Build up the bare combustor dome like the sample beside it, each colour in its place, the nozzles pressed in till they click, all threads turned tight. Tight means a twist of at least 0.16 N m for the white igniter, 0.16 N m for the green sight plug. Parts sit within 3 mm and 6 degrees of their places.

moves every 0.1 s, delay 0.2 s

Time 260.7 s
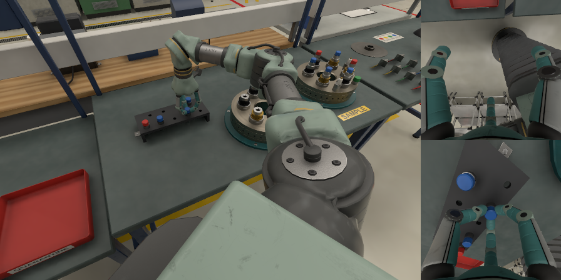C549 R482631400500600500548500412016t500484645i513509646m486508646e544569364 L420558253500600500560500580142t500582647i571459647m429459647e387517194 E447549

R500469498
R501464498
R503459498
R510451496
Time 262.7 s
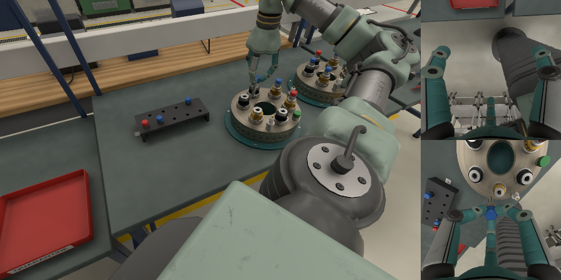C549 R546590388500600500547501412016t500484645i513508646m486508646e597554341 L419558253500600500560500580142t500582647i571459647m429459647e386517194 E447549

R550516489
R535518492
R520517495
R509512497
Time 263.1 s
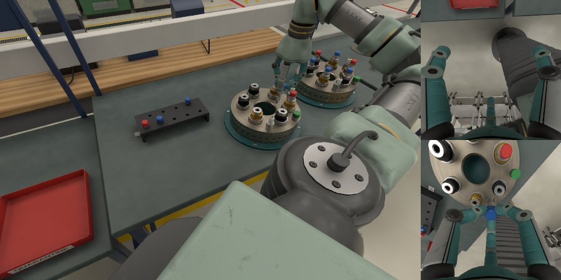C549 R565595385500600500547500412016t500484645i513508646m486508646e607554330 L419558253500600500560500580142t500582647i571459647m429459647e386517194 E447549

hold
hold
hold
hold
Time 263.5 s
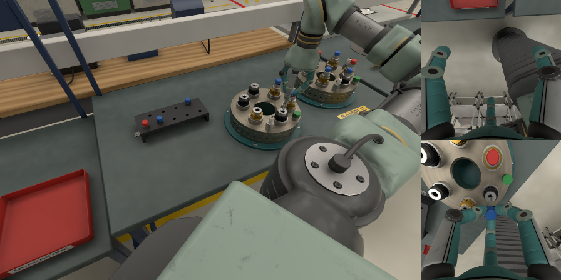C549 R569599385500600500547500412016t500484645i513508646m486508646e608555328 L419558253500600500560500580142t500582647i571459647m429459647e386517194 E447549

R500499497
R500501497
R499505498
R499508498
R500511498
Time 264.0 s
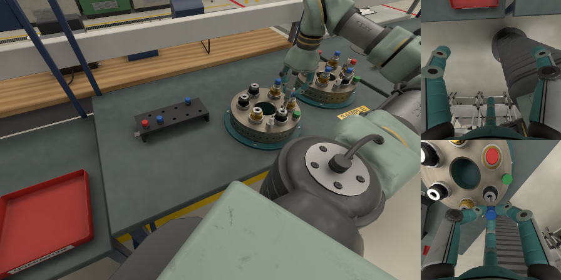C549 R569600384500600500547500412016t500484645i513508646m486508646e608556328 L419558253500600500560500580142t500582647i571459647m429459647e386517194 E447549

R500513498
R501514498
R501515498e500511499
R501516498e499509501
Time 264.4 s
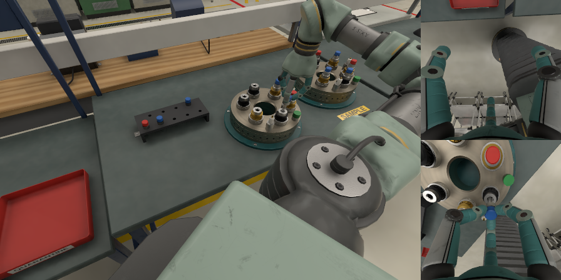C549 R568604384500600500547500412016t500484645i513508646m486508646e609557327 L419558253500600500560500580142t500582647i571459647m429459647e386517194 E447549

R500516498e499508501
R500517498e499506501
R501518498t500529481i465476466m536479468e500508499
R502520499t500530480i464478467
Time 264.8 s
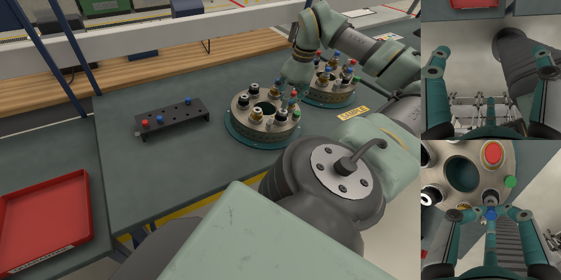C549 R568608385500600501547501412016t500484645i513508646m486509646e609559328 L419558253500600500560500580142t500582647i571459647m429459647e386517195 E447549

R503518499
R503515499
R503512498499501500500
hold
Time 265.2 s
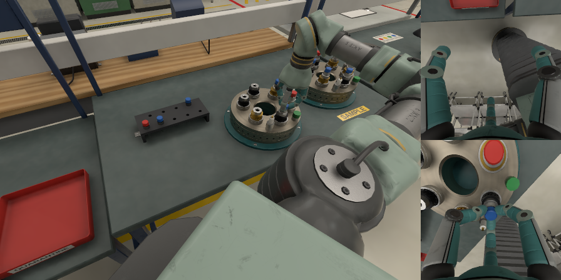C549 R569613385499600501547501412016t500484645i513509645m486508645e609562327 L419558253500600500560500580142t500582647i571459647m429459647e386517195 E447549

hold
hold
hold
hold
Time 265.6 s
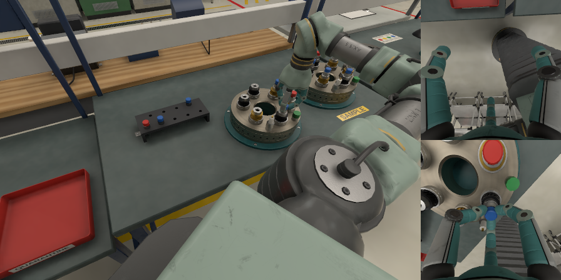C549 R569613385499600501547501412016t500484645i513508645m487508645e609562328 L419558254500600500560500580142t500582647i571459647m429459647e386517195 E447549

R501505498t500523487i471483478m529483479
R500500498t500508496i489493494m511494494
R500499498t500499500i500500501m500500501
R500498498t500498500i501501500m499501500
R500492498t500497500i502501500m498501500
R499483498t500497500i503502499m497502499
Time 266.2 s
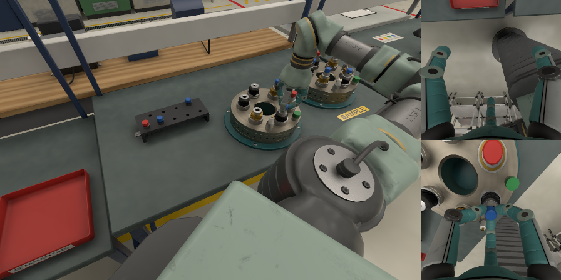C549 R569613385500600500547500411019t500482645i515509646m485509646e609561327 L419558253500600500560500580142t500582647i571459647m429459647e386517194 E447549

R496467498t500490501i510505500m491505500
R491455498t500492501e494485510
R480449498500501500500t500494501i507503501e488484519
R467449498500502500500t500498500e481481524 Le500501502
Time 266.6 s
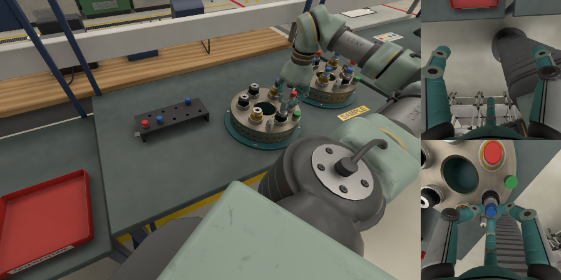C549 R568607384500600500547500412033t500475646i521512646m480512646e608558328 L419558253500600500560500580142t500582647i571459647m429459647e386517194 E447549

R453457498499503500500e475483530
R443467498499503500500t500499500
R436479497499503500500
R433488497500503500500
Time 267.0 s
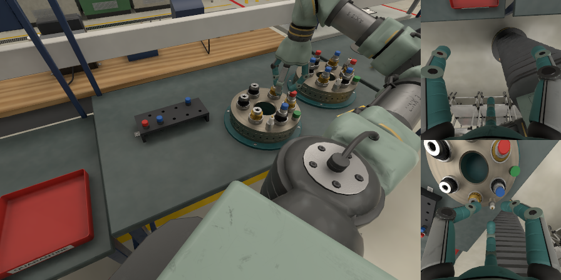C549 R557591384500600500545500410042t500472646i525514647m475515646e601552336 L419558253500600500560500580142t500582647i571459647m429459647e386517194 E447549

R432495497500503500500
R431500497500503500500
R432505498500503500500
R432508498500503500500
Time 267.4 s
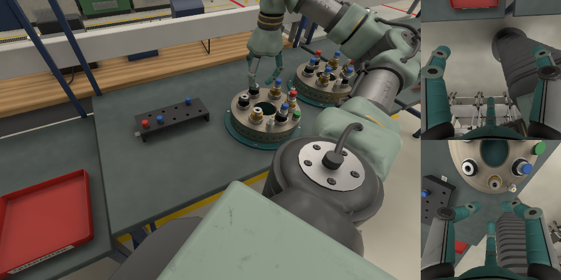C549 R535588384500600499542499409042t500471646i525514647m475515646e588552348 L419558253500600500560500580142t500582647i571459647m429459647e386517194 E447549

R432511498500503500500
R433514497500503501500e447505525
R433516497500503501500e445506523
R434518497500503501500e444507521
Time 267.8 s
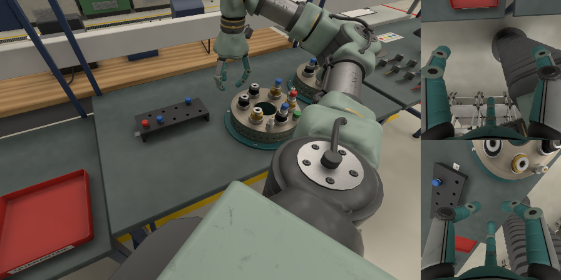C549 R513591383501600499538499408042t500471646i525514647m475515646e572554358 L420558253500600500560500580142t500582647i571459647m429459647e386517194 E447549

R435519497500503500500
R435521497501503500500
R436522498501503500500
R436524497501503501500
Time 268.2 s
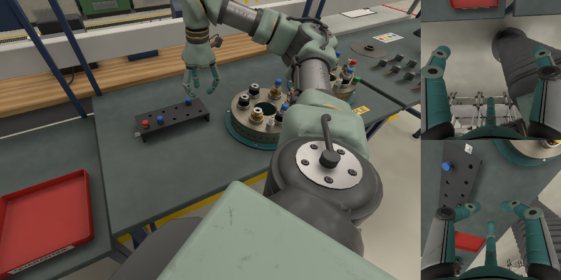C549 R491597383500600499535498406042t500471646i525514647m475515646e554556364 L420558253500600500560500580142t500582647i571459647m429459647e386517194 E447549

R437526498500503501500
R438529497500503501500
R440531498500503500500
R442533497
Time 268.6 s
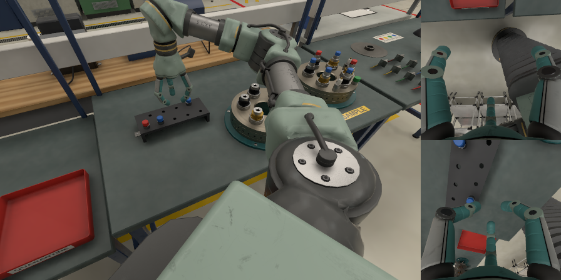C549 R470606383500600499532499405042t500471646i525514647m475515646e535561366 L420558253500600500560500580142t500582647i571459647m429459647e386517194 E447549

R449533497501502500500
R458532497501502501500
R471527498
R482521499
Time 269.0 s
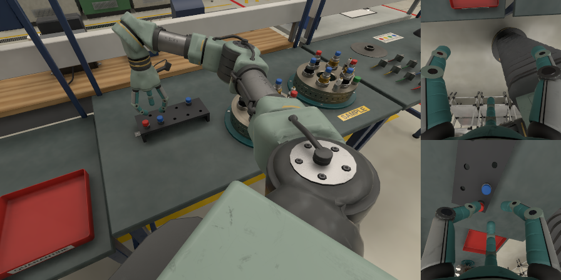C549 R452617382501600498529498404042t500471646i525514647m475515646e518567364 L420558253500600500560500580142t500582647i571459647m429459647e387517194 E447549

R492512499
R497505499500500500500
hold
R500499498
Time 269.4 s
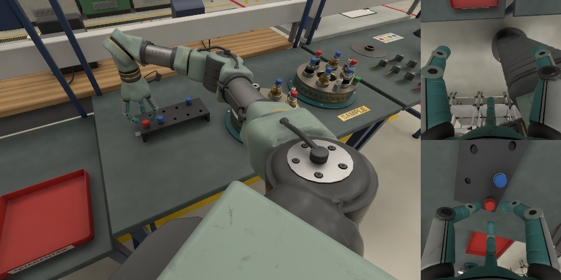C549 R446624382500600499528499404042t500471646i525514647m475515646e513570362 L420558253500600500560500580142t500582647i571459647m429459647e387517194 E447549

hold
hold
hold
hold
R502499499
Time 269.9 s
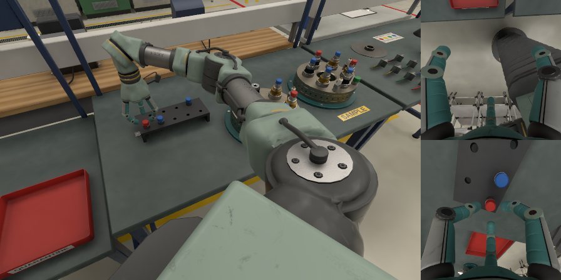C549 R445624382500600499528499404042t500471646i525514647m475515646e513570362 L420558253500600500560500580142t500582647i571459647m429459647e387517194 E447549

hold
R501499499
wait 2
R500505499t500505500i495497500m503498500
R500511499501500500500
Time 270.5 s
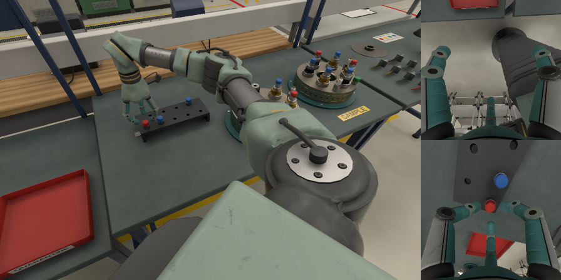C549 R445625382500600499528499404042t500471646i525514647m475515646e513571362 L420558253500600500560500580142t500582647i571459647m429459647e387517194 E447549

R500515499t500505500m503498500
R500514499t500505500i495497499m503498500
R501510499501500500500t500505500i495497499m503498500
R501506499t500505500i495498500m503498500
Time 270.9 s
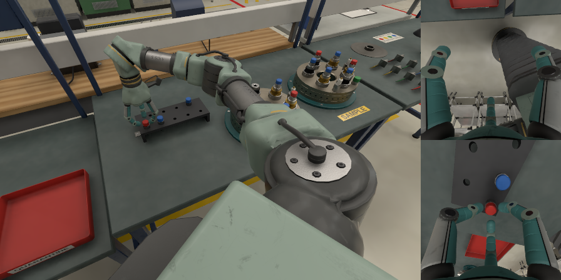C549 R445629382500600499528499404032t500477646i520511647m478513646e513573362 L420558253500600500560500580142t500582647i571459647m429459647e387517194 E447549

Rt500505500i496498500m503498500
R501500498501500500500t500505500i496498500m503498500
Rt500499500i501500500m503498500
Rt500499500i501500500m504498501
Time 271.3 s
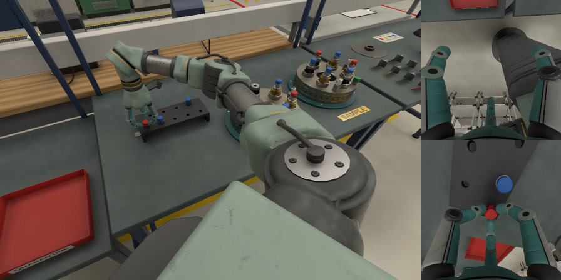C549 R445631383500600500528500404022t500483647i516509647m482510646e513574361 L420558253500600500560500580142t500582647i571459647m429459647e387517194 E447549

hold
R500499499t500507497i492495496m507496496
Rt500517492i479488488m519489488
Rt500521489i474485483m524486483
R501494499t500523487i472484480m526485481
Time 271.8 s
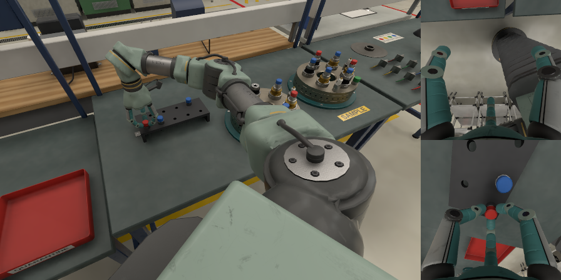C549 R445631382500600500528500404019t500483646i515509646m485509646e513574361 L420558253500600500560500580142t500582647i571459647m429459647e387517194 E447549

R501486499
R501477499
R500471498
R501465498t500523486i471483478m527484479
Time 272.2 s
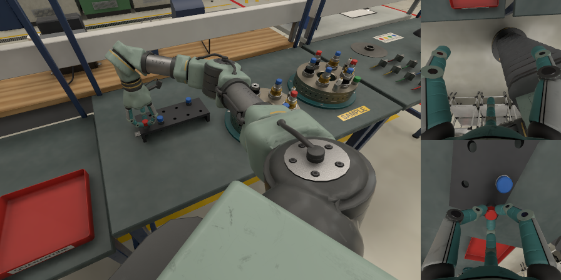C549 R445629383500600500528500404017t500484646i514509646m486509646e513572362 L420558253500600500560500580142t500582647i571459647m429459647e387517194 E447549

R501459498t500526483i468481474m530482475
R506451501t500529481i465479470m533480471
R513443504t500530480i464478468m534480470
R524440508500499500500
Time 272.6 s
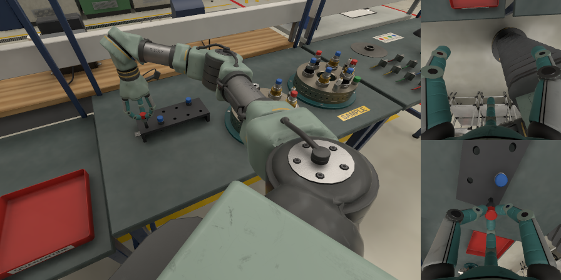C549 R445618382500600500529500404017t500485645i514509646m486509645e513565363 L420558253500600500560500580142t500582647i571459647m429459647e387517194 E447549

R536442511500497500500
R546448515e533473505
R553456519500496500500
R558464521500496500500
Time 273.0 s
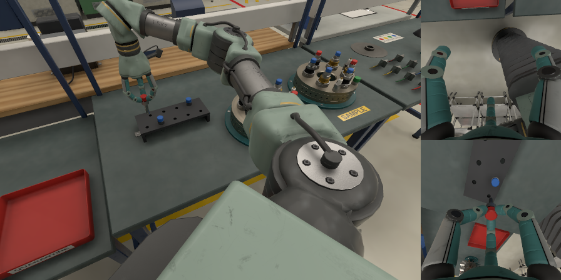C549 R453600386500600501530501405016t500485645i514509646m486509645e522554365 L420558253500600500560500580142t500582647i571459647m429459647e387517194 E447549

R561471522500496500500
R564477523499497500500
R565482523499497500500
R566486524500497500500
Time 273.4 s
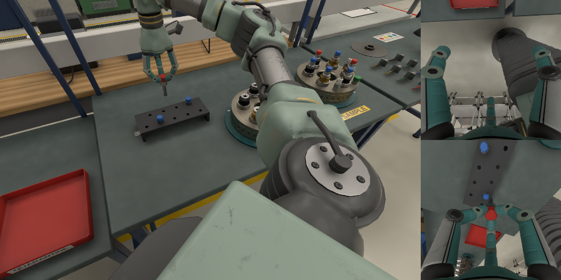C549 R472588393500600501534501406016t500485645i514509646m486509645e537547366 L420557253500600500560500580142t500582647i571459647m429459647e387517194 E447549

R566490524500496500500
R567494524500496499500
R567497524500496499500
R567499524
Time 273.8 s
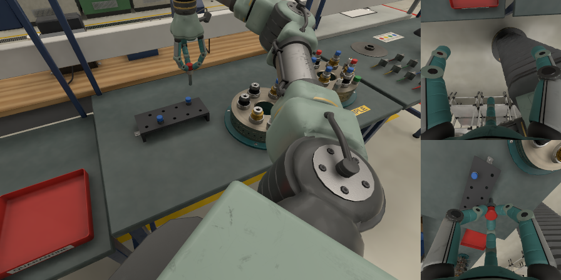C549 R493584402499600500538500407016t500485645i514509646m486509645e552545364 L420557253500600500560500580142t500582647i571459647m429459647e386517194 E447549

R567502524501497500500
R566505524500496500500
R566508524500496500500
R565510523500496500500
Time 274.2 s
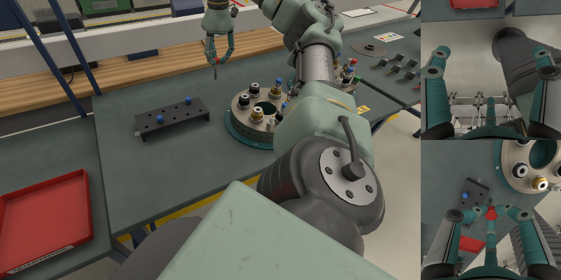C549 R515584410500600500541500409016t500485645i514509646m486509645e563546361 L420557253500600500560500580142t500582647i571459647m429459647e386517194 E447549

R565514523501497500500
R561518521501497499500
R554522519501497499500
R541523513
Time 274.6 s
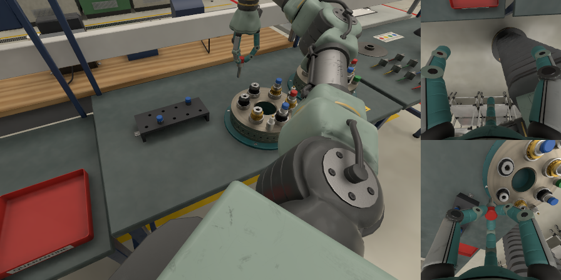C549 R536589419499600500545500411016t500485645i514509646m486509645e570548358 L420557253500600500560500580142t500582647i571459647m429459647e386517194 E447549

R525522508
R513516503
R505509500
hold
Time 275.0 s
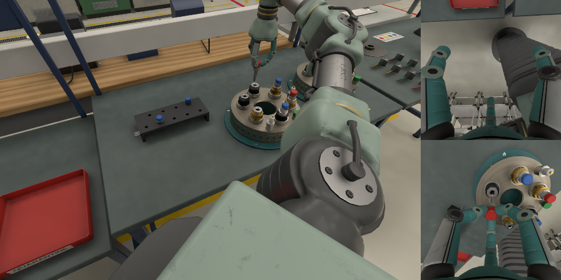C549 R549597424500600500547500412016t500485645i514509646m486509645e572550358 L419557253500600500560500580142t500582647i571459647m429459647e386517193 E447549

hold
Ri464478467m534480472
hold
hold
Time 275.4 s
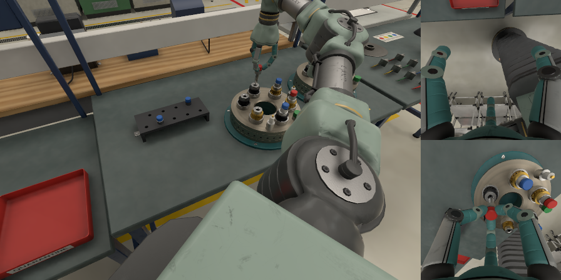C549 R550599424500600500547500412016t500485645i514509646m486509645e572551357 L419557253500600500560500580142t500582647i571459647m429459647e386517193 E447549

hold
hold
R499497497
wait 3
R500499500
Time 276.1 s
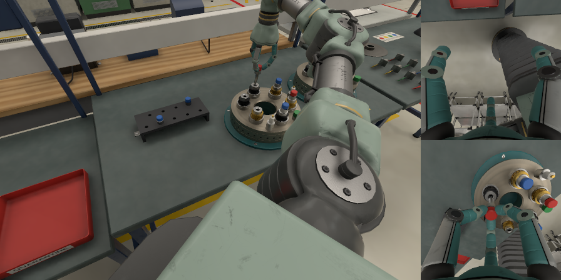C549 R550598424500600500547500412016t500485645i514509646m486509645e572551357 L419557253500600500560500580142t500582647i571459647m429459647e386517194 E447549

R501501500
R500504500
R500507499
R500510498
R501512498
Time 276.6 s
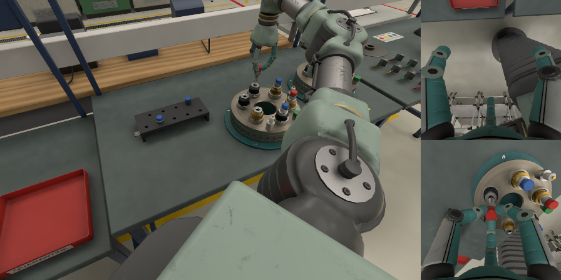C549 R550600424500600500547500412016t500485645i514509646m486509645e572551358 L419557253500600500560500580142t500582647i571459647m429459647e386517194 E447549

R501514498
R500515498
R500516498
R500516497
